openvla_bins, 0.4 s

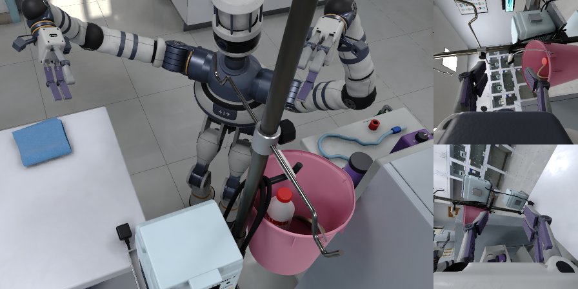R -376 -144 993, 40 90 -19, -53 39 75, 70. L 172 -124 773, -44 75 -50, 4 57 82, 75. Camera 1966, 8 -61 -78

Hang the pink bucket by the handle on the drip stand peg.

done
